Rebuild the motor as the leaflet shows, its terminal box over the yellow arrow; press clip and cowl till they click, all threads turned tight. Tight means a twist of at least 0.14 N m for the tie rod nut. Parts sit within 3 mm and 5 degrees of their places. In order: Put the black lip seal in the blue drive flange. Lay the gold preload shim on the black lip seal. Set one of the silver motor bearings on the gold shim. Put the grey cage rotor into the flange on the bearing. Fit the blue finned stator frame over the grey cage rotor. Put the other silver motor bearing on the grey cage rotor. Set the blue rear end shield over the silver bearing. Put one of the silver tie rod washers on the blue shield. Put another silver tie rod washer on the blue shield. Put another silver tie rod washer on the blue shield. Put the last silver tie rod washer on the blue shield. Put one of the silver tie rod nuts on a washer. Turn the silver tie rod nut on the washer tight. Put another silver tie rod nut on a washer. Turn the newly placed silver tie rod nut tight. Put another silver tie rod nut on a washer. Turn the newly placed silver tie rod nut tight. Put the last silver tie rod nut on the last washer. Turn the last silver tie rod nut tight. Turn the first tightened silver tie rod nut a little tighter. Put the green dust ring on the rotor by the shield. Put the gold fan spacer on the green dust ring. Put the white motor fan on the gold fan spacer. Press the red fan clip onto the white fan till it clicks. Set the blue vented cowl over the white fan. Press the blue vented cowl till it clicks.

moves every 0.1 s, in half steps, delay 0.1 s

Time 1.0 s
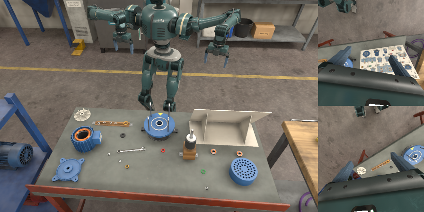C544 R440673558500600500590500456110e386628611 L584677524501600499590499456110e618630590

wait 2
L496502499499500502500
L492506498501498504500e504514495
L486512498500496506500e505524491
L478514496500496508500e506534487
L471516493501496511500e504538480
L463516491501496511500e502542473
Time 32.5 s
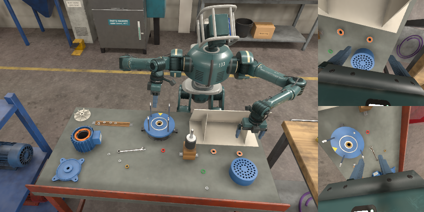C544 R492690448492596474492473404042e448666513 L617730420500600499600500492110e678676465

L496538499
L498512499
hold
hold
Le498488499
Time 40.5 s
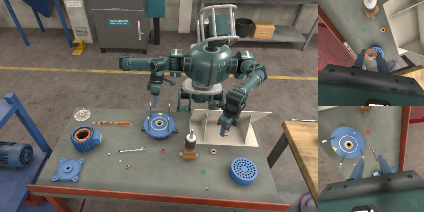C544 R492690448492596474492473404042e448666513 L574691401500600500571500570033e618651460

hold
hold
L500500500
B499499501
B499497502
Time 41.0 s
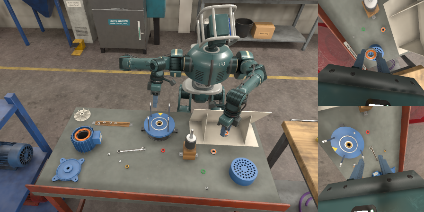C544 R492690448492596474492473404042e448666513 L574691400500600500571500571033e617651460

B498494503
B496492504
B495490506
B494488507
B493486509
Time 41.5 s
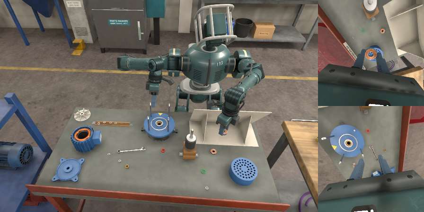C544 R490690449492596474494473404042e445666513 L572691402500600500570500572033e615651462

B492484510
B491482511
B490480512
B490479513
B489477514
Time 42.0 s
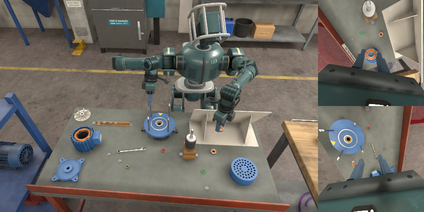C544 R484690451493596473498473404042e438666513 L569691408500600500566500575033e610651469

B488475515
B487473516
B486471517
B485469519
B485468520
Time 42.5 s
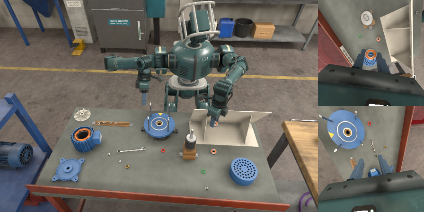C544 R476690453495596473504473404042e426666513 L563691416500600500562500579033e600651479

B484467520
B484467520
B483465521
B482464522
B482463522
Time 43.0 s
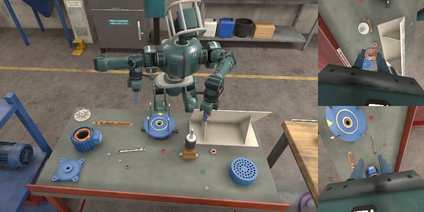C544 R466690455497596473512473404042e411666511 L555691425500600500555500583033e588651491

B482462523
B482461524
B481460524
B481460523
B481461523
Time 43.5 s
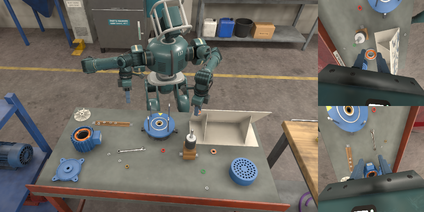C544 R453690457500596472520473406042e394666508 L545691435500600500548500588033e572651503

B481461524
L500500500 B481460525
B481459525
B481459524
B481460524
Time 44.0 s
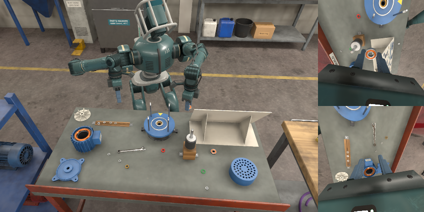C544 R440690458502596473529473408042e377666503 L534691445500600500539500592033e554651515

B482461524
B482462523
B482462523
B482462523
B483464522
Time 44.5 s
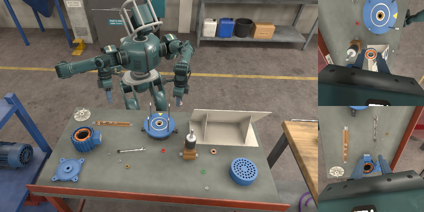C544 R429690457504596473536473411042e361666496 L524691452500600500531500595033e536651524

B483465521
B483466521
B484467520
B485468519
B485469518
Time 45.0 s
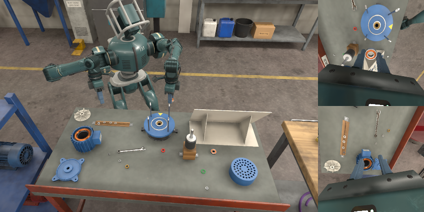C544 R417690456507596473544473414042e347666489 L512691459500600500523500597033e519651531

B486471517
B487473516
B488475516
B489477515
B489478513
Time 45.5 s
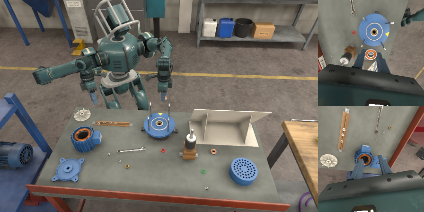C544 R409690454509596474550473417042e336666482 L503691463500600500516500599033e505651536

B490480512
B491482511
B492484510
B493486509
B494488507
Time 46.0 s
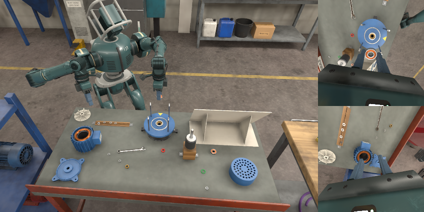C544 R403690452510596474553473420042e329666477 L497691466500600500512500599033e495651539

B495490505
B496492505
B498494504
B499497502
hold
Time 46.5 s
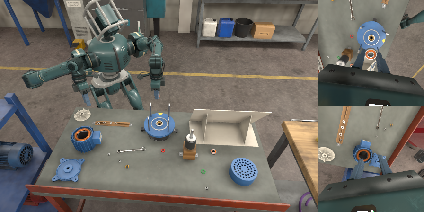C544 R400690452510596474555473421042e325666475 L494691467500600500510500599033e490651540

hold
L501532502
L504566501
L506590502
L506602502500498500500e534530506
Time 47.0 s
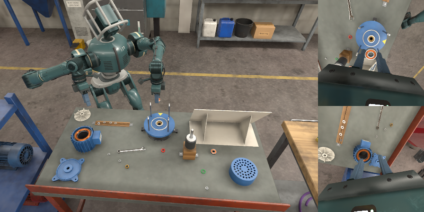C544 R400690452510596474555473421042e325666475 L494701467500600500510500599033e494653541

L503608503e527532506
L503606503e523538500
L506606502e518544497
L506604502499498502500e514546496
L504586501
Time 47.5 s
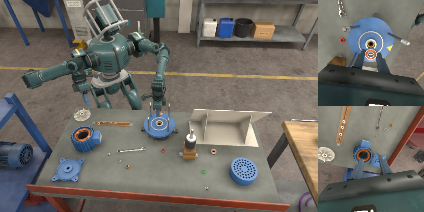C544 R400690452510596474555473421042e325666475 L496730467500600500509500600033e501663541

L503562503
L501530502
L500508500
hold
hold
hold
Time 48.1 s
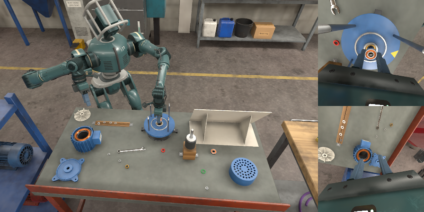C544 R400690452510596474555473421042e325666475 L496742468500600500508500600033e503670540

L500508500
L500516500
L500518500
L500518500499500498500
L500518500
L500518500500500500510
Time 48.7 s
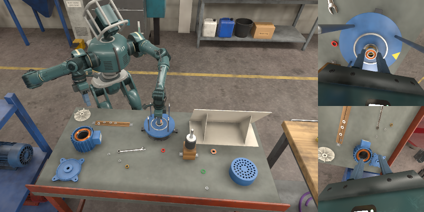C544 R400690452510596474555473421042e325666475 L496745467500600500508500600033e503672540

L501510498499500502509
L500504500
L500500500500500500500
L500498500
L500488500
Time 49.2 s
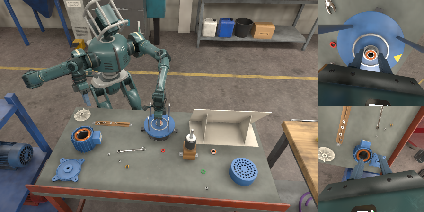C544 R400690452510596474555473421042e325666475 L496748467500600499508501600042e503674540

L500480500500500500476
L500484500
hold
hold
hold
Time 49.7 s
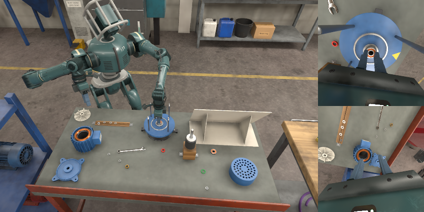C544 R400690452510596474555473421042e325666475 L496745467500600499508501600018e503672540

hold
L500508500
L502518501
L502522501
L501526502
L499534502
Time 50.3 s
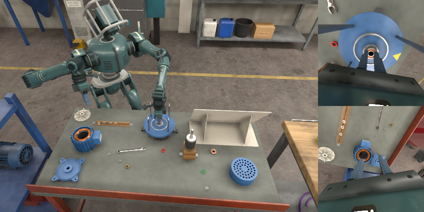C544 R400690452510596474555473421042e325666475 L496746467500600499508501600018e503673540

L496538501
L499538498e488514490
L501532496e490512493
L505532497
L506532500
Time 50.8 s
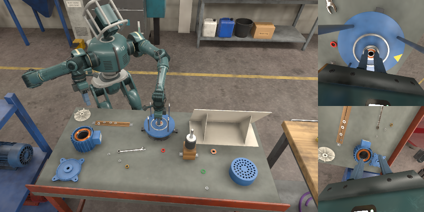C544 R400690452510596474555473421042e325666475 L496748467500600499508501600018e502674539

L504532501
L502532501
hold
hold
L502508501
L502482501
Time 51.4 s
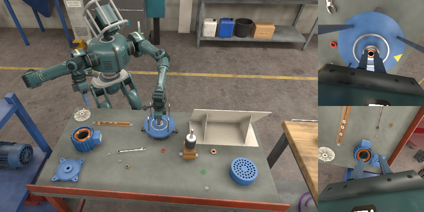C544 R400690452510596474555473421042e325666475 L496748467500600499508501600018e502674539

L502450501
L500424500498500499517
L500412500
L500404500e492450506
L500398500e486448506
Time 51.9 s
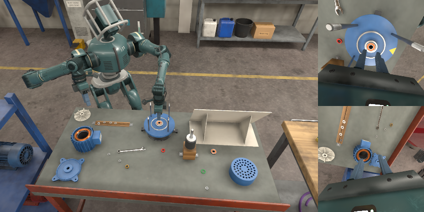C544 R400690452510596474555473421042e325666475 L496733467500600499508501600031e503666542

L498400499e482456503
L500420500
L500442500
L500470500
hold
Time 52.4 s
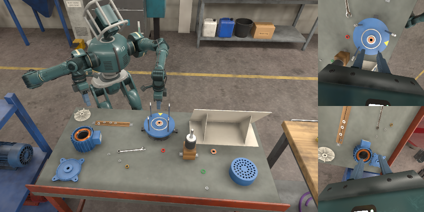C544 R400690452510596474555473421042e325666475 L496710468500600499508501600035e499656543

hold
hold
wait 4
B501501497
B502504489
B504508477
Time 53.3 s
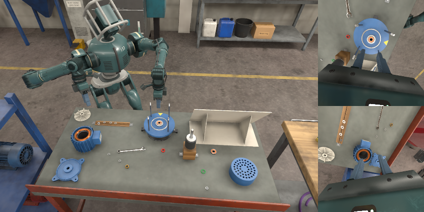C544 R400690452510596474554473421042e325666475 L496709467500600499509501600035e499656543

B507512464
B510516453
B512519443
B514522437
B515524432
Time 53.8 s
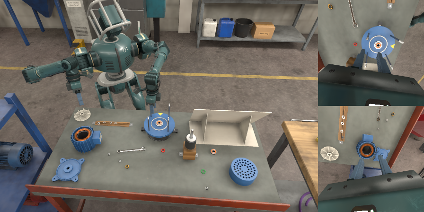C544 R389690454506596473542473413042e318666488 L486709455500600499524501597035e501656529

B516525427
B516525424
L498500499 B516524426
B515523429
B514522434
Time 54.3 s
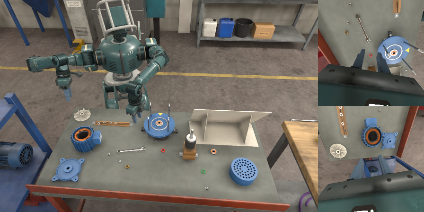C544 R372690462499596472519473406042e312666515 L467709438500600499547501588035e498656504

B512520441
B511518448
B509514458
B506510470
B503506482
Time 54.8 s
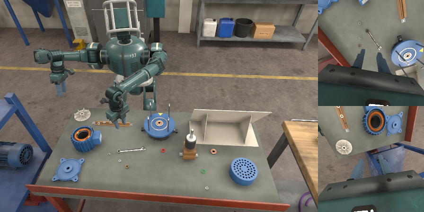C544 R358690473493596473495473404042e312666537 L444709427499600499567501574035e492656486

L500500500 B501503493
hold
hold
hold
L504500499
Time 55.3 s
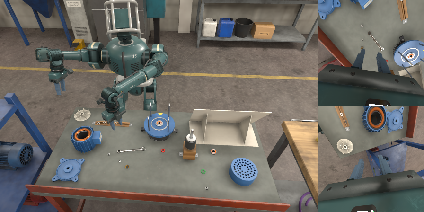C544 R356690475492596474492473404042e313666540 L441709426499600499570501572035e490656483

L532496499
L561494497
L585490494
L598488491e577484508
L607490492e578486512
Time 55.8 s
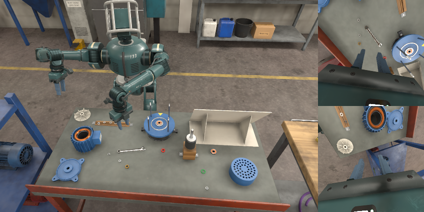C544 R356690475492596474492473404042e313666540 L453708426499600499570501572035e501654483

L606490494e575492516
L606490494e570496516
L604488493e563496519
L606490494
L604490493
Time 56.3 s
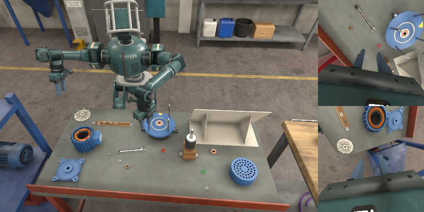C544 R356690475492596474492473404042e313666540 L482704424499600499570501572035e522651488

L605488491
L602488492
L604488493e535502516
L605488491501500498500e527502514
L604490493e524506511
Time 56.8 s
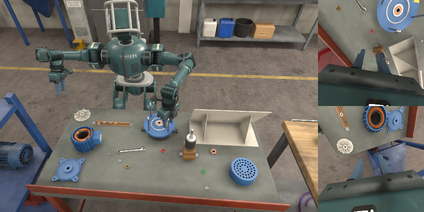C544 R356690475492596474492473404042e313666540 L511702423499600499570501572035e536653494

L600492492e519508508
L592496494
L574506495
L547520495
L524528497
